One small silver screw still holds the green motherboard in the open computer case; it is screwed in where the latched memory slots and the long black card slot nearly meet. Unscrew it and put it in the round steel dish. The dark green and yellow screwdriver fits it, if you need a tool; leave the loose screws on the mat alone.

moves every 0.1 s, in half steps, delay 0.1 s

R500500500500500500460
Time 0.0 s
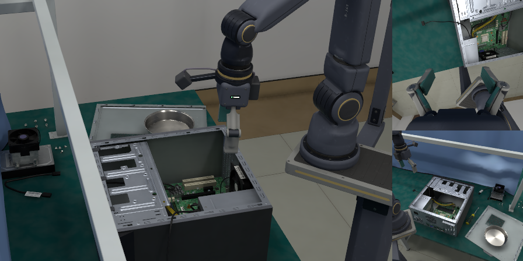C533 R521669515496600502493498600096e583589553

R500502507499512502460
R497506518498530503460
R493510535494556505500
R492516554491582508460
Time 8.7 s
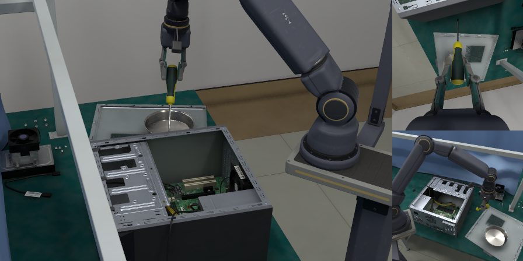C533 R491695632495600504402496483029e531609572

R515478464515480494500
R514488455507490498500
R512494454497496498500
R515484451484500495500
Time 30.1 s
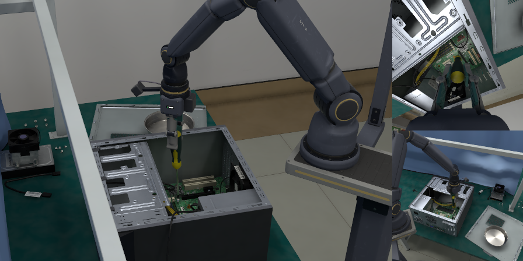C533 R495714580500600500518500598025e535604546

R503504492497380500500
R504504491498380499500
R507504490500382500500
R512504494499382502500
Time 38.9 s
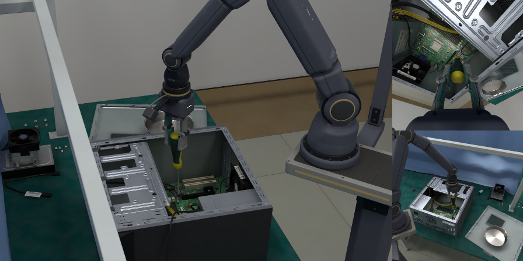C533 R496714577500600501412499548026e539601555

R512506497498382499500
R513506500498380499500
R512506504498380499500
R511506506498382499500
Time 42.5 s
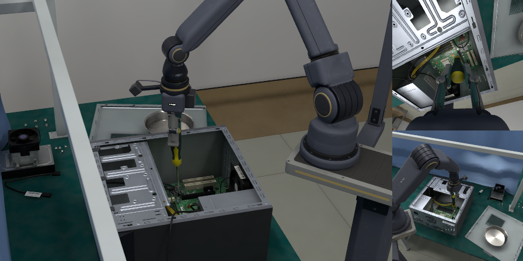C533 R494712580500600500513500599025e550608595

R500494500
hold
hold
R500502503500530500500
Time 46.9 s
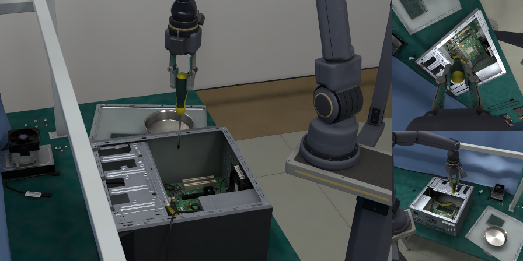C533 R499674583500600501592501460025e567592568

R509456564502598504500
R507480580504598505500
R507500586502596507500
R504518584504596508500
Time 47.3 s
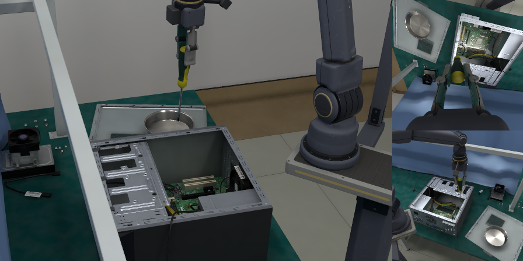C533 R501666600496600503532504405025e568591568

R500530583502596507500
R499544580501594508500
R499552577500594510500
R495556579498596509500
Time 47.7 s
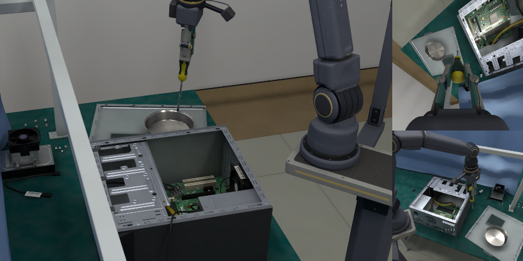C533 R501674615495600506469504405025e565593574

R495556579497596510500e471524551
R495556576499594512500e472528549
R494556578499596512500
R493556582496596512500
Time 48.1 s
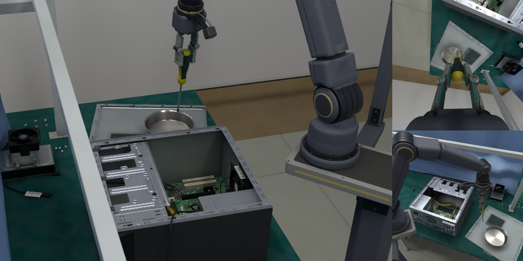C533 R499686632493599508413498450025e558599584

R489558577496592512500
R488560562497572510500
R486560542500550507500
R488546526499526504500
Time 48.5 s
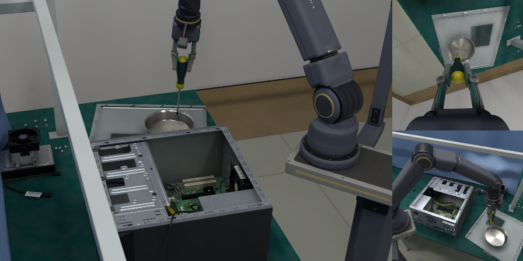C533 R497699648491599510401490509025e550607594

R490528513
R496514505
hold
hold
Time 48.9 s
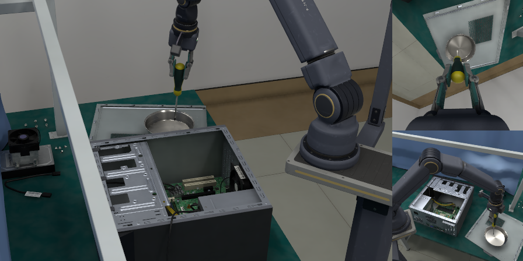C533 R496705650491599510402489516025e546612598

hold
R498486489501494498500
R499470482500488497500
R497448465499480494500
R500430450499472494500
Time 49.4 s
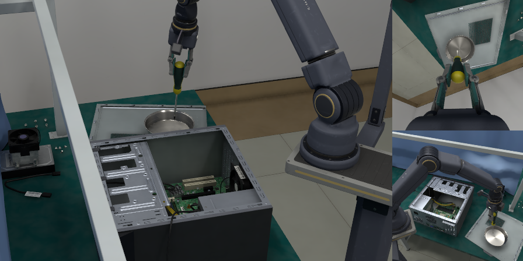C533 R496701647492599510401491510025e548608594

R502418441499470494500
R502414441498470493500
R501414436498468493500
R503418437496468495500
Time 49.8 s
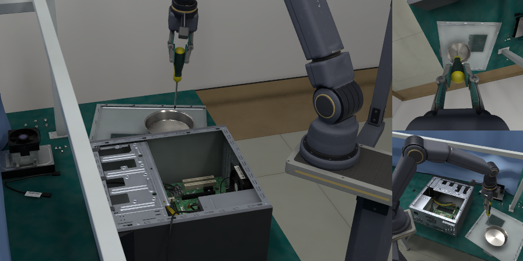C533 R496685636493599508401494490025e553602586

R501432426496470495500
R501448416496470495500
R500468407496470495500
R501484400496470495500
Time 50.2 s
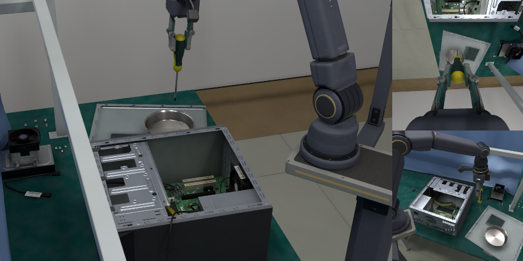C533 R496669618495600505407498464025e560594574

R500494397496468495500
R500498397496468495500
R501500400495470496500
R501504403495470496500
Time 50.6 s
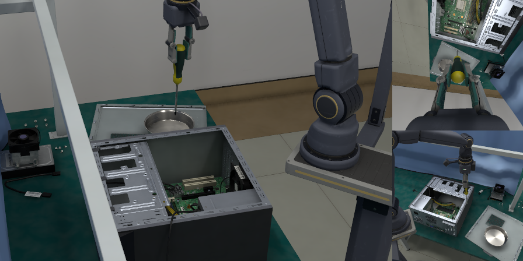C533 R496668595498600503418500443025e565591565

R502522411497470498500
R500546427497470498500
R499572459497470498500
R501588486498470499500
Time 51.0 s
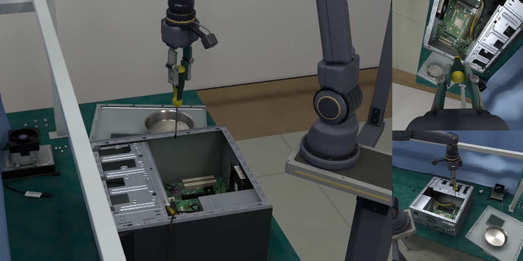C533 R497673579500600501431500428025e566591562

R501594498500476500500
R503590502499484502500
R503580502499492502500e463518532
R500568503
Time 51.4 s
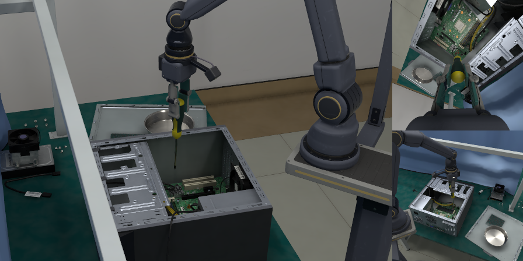C533 R497693577500600500445500416025e558594568

R500548500
R500528500
R500512500
hold
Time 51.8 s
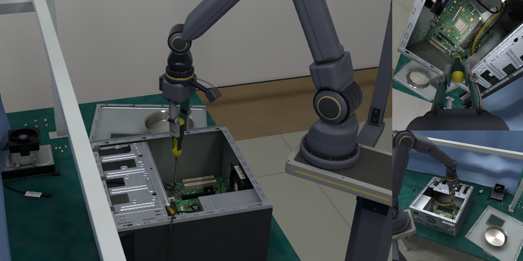C533 R497705577500600500446500416025e551597572

hold
R492506504497500498500
R485514506494500495500
R477522510490500493500
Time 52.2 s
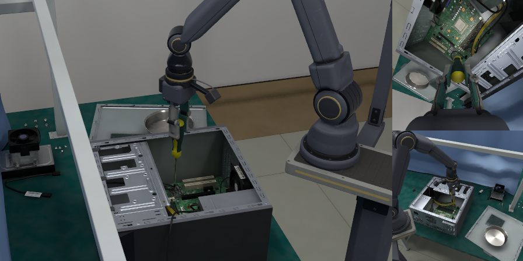C533 R496705577501600499446499416025e550598573

R477526510490500493500
R484524508494500495500
R493518502
R498514499
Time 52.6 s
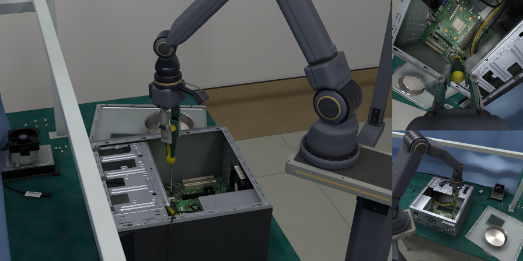C533 R492711579506600492446497416025e543604579

R500514500
R502512501
R500508500
R500504500
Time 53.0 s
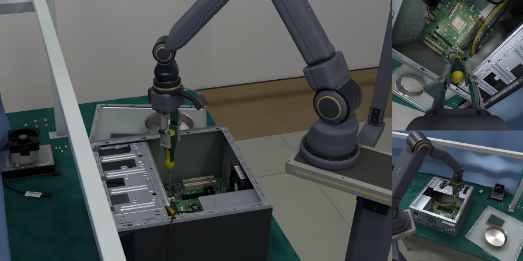C533 R492714579506600493446497416025e542604579

hold
hold
R501500498
R503502500
R504502501
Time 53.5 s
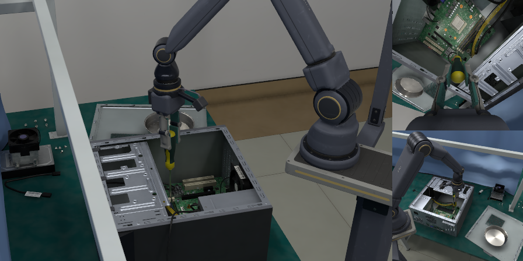C533 R492714579506600493446497416025e541605580

R506500505
R506500505
R506500505
R506500502
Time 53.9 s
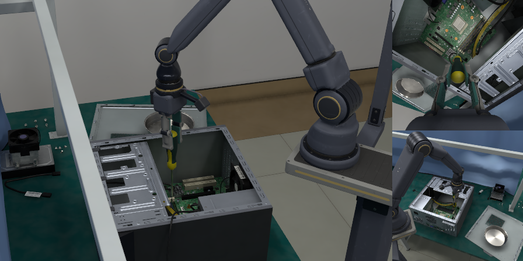C533 R493715580505600492446497416025e542604580

R506500502
R506500499
R506498499
hold
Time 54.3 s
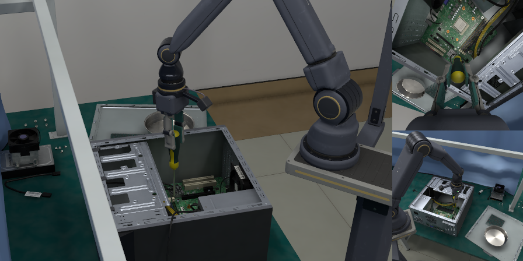C533 R495715580506600493446497416025e543604580

hold
hold
R502494494503500502500
R502488487508500503500
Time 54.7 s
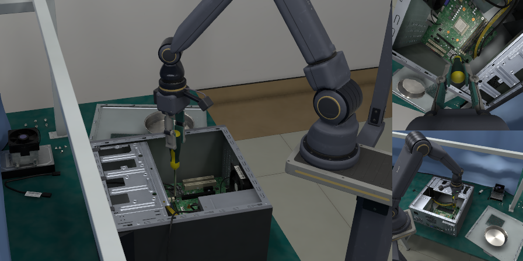C533 R495715580505600493446497416025e543604580

R496488479515500504500
R492494474519500505500
R493504482515500504500
R496510495
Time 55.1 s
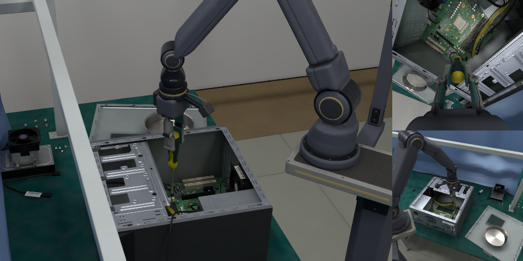C533 R494713575502600505446505416025e543601571

R499510502
R503508502
R506504502
R506500495503500500500
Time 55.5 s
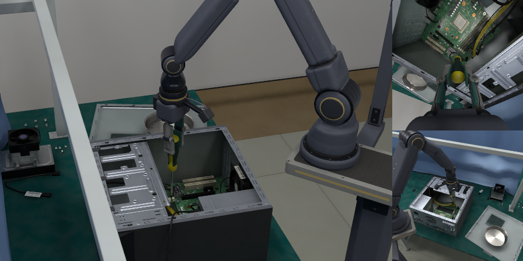C533 R494715575502600505446505416025e542601571

R505500494
R506500499500500500500
hold
hold
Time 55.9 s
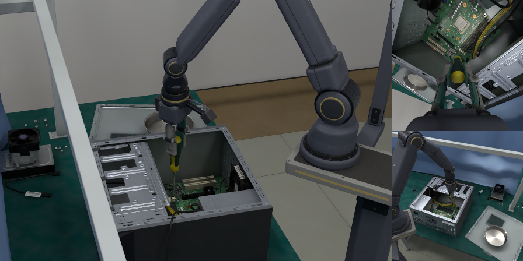C533 R496715575502600506446506416025e543601571

hold
R501500498
R504500498
R507498498
R508498499
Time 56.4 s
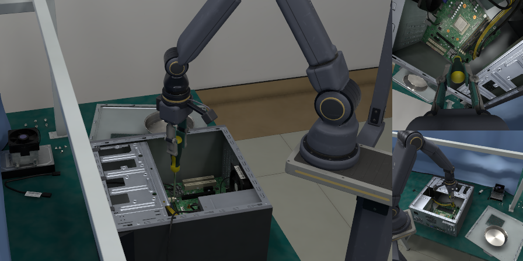C533 R496715575502600506446506416025e543601571

R507500498
R504500498
hold
R501500498
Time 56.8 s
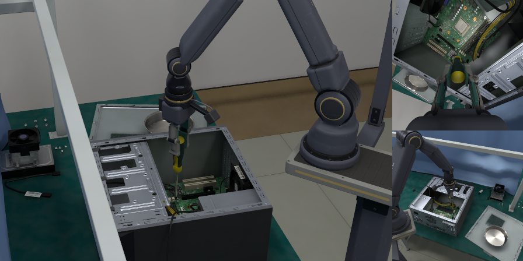C533 R497715574502600506446506416025e544600570

hold
hold
R499492502
R499486502
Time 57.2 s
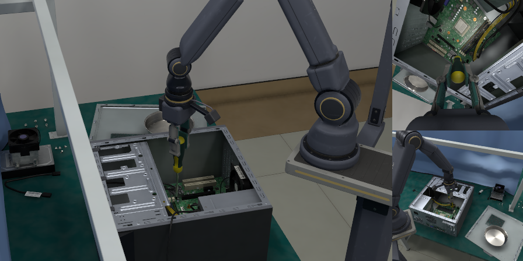C533 R498715574502600506446506416025e544600570

R507490508
R515498514
R511506508
R504512501
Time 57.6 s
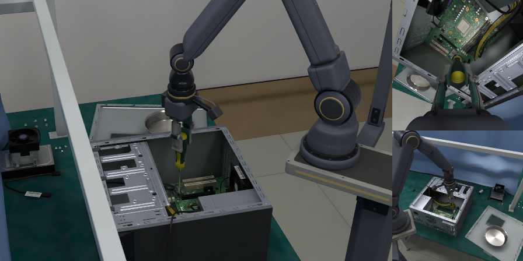C533 R499713576501600506446505416025e546599570

R502510494
R502502491
R500498493
R499500494
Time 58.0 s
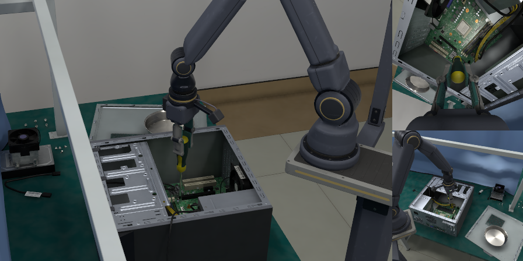C533 R500715575502600506446506416025e545600570

hold
hold
hold
R500492500
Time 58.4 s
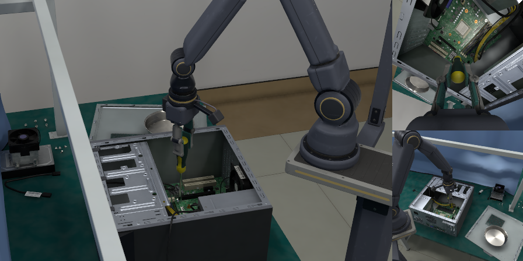C533 R500715574502600506446506416025e545600570

R499486502
R488488503
R480496503
R487506500
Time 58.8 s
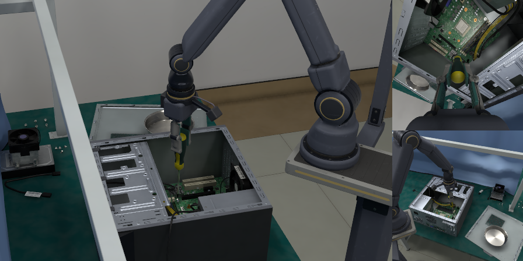C533 R498713575502600506446506416025e546599570

R496514499
R504510498
R508504496
R510500497
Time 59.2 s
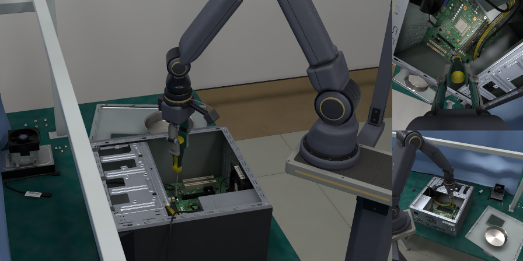C533 R498715574502600506446506416025e543600570

R510500497
R508498496
R507498498
hold
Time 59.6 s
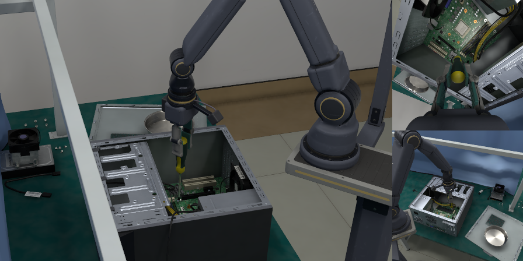C533 R499715574502600506446506416025e545600570

R500500500
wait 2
R503500500
hold
R506498499
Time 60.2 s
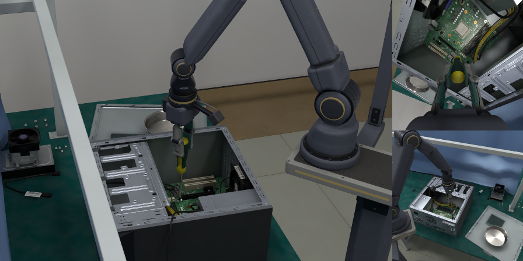C533 R500715574502600506446506416025e545599569

R507498498
R508500496
R510500497
R507500498
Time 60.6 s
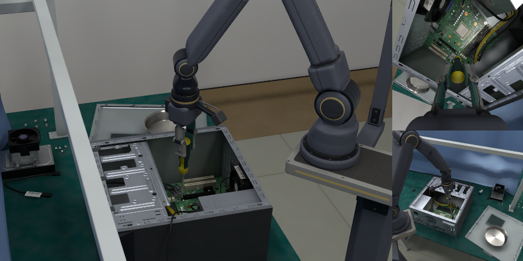C533 R502715573502600506446506416025e546599569

R504500498
R503500500
hold
hold
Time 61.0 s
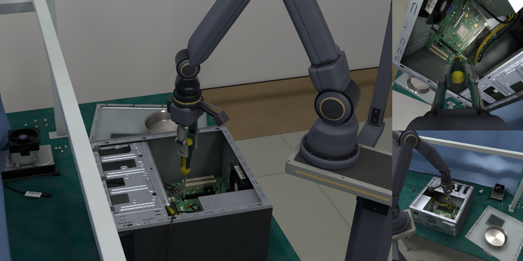C533 R502715573502600506446506416025e546599569

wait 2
R503500500
R506500499
R508500499
R507498498
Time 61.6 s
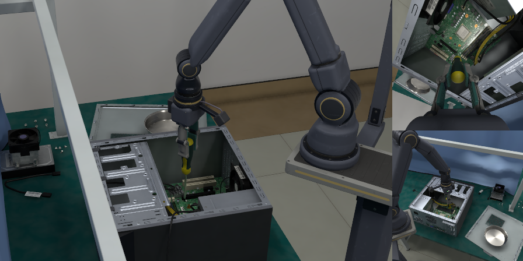C533 R503715573502600506446506416025e547598569

R504498498
hold
hold
hold
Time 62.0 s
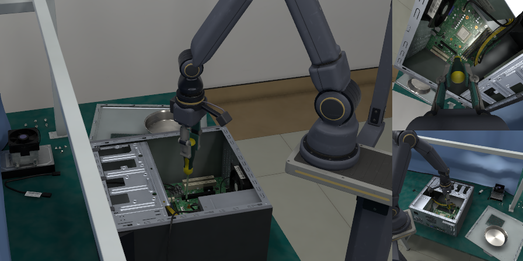C533 R504715572502600506446506416025e547598568

R500494500
R499486502500502500500
R497468500500512500500
R497450500499526502500
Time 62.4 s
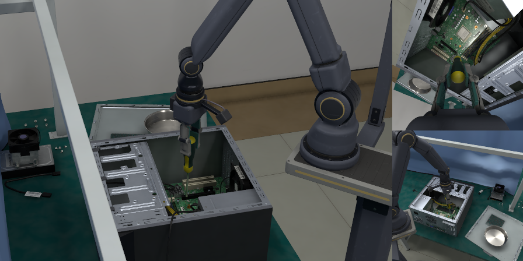C533 R504713573502600506444506417025e548597568

R494436501499542502500
R496430502499552502500
R496428502499558502500
R498428503498558503500
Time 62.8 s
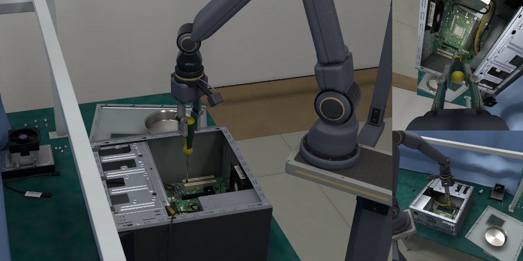C533 R503698573502600504420504440025e557593564

R498428503498558503500
R496428502499558502500
R494428505497558500500
R494430511496558502500
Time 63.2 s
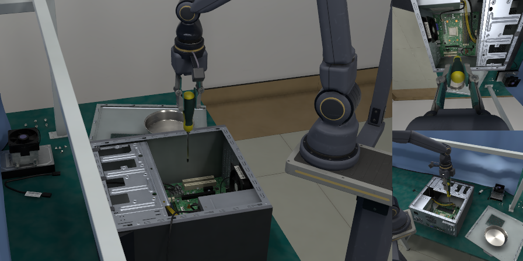C533 R502682573501600502402502480025e566591560

R496436522494558505500
R489448537491556506500
R484468568484548508500
R479488590482538511500
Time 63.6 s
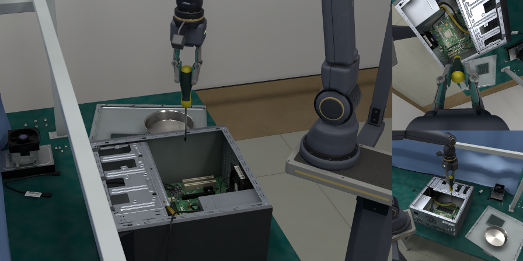C533 R500669583496600493404498527025e568590560

R479500600479532514500
R479504600481530515500
R479506600481530515500
R478510599479530514500e472524567
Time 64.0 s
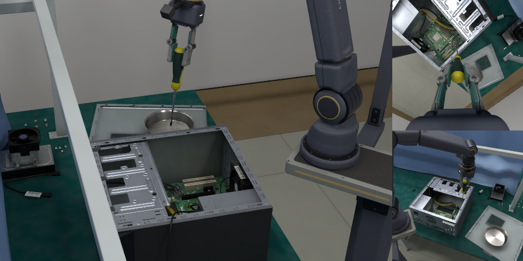C533 R496669602484597481412495547025e563592568

R475528586477532517500e474530573
R471550568474536521500
R467572537473538519500
R466588502474538518500
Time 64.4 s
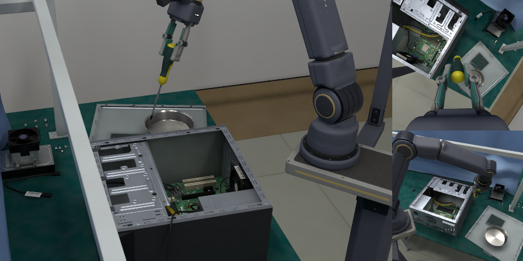C533 R490677619466589469428496569025e557599583

R468596483477536517500
R470598480477534517500
R469598479475534516500
R470598477475534516500
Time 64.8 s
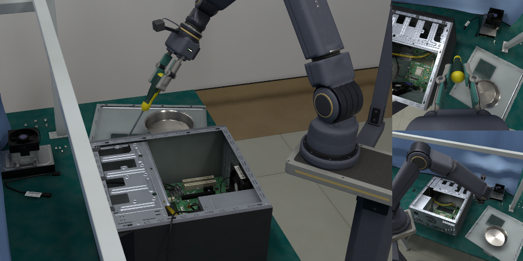C533 R481701616444575465452504588025e552608597

R476596479478530516500
R479592481480526513500
R488582483487516508500
R499570482495508504500
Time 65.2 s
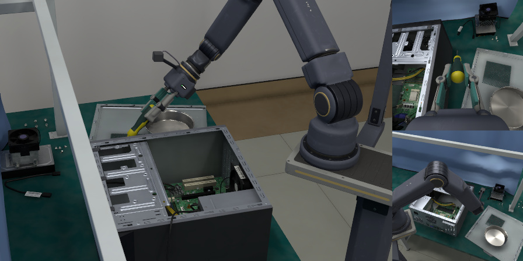C533 R477721613430564467468514594025e551621611

R502550484
R501530488
R501512496
R500504497
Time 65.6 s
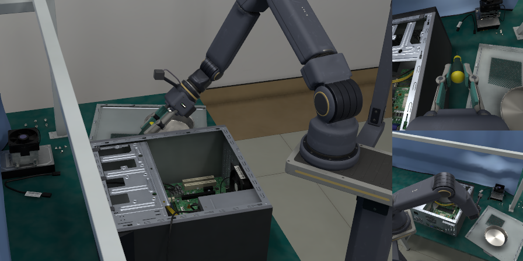C533 R477728611430563468470514594025e550627615

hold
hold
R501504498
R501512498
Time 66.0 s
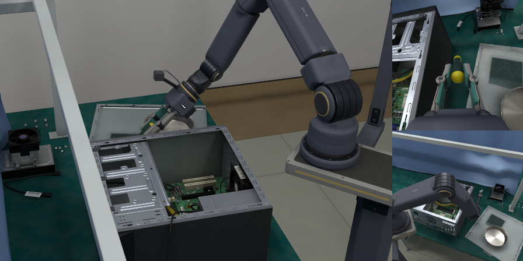C533 R477729611430564468469514594025e550627615

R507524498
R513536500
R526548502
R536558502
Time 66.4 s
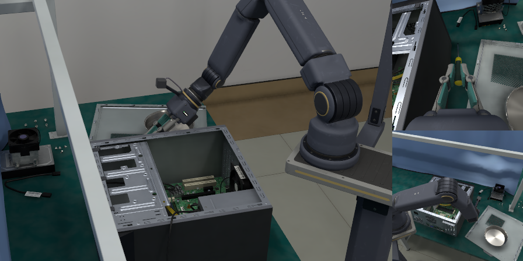C533 R479735610430563468469514594005e550631617

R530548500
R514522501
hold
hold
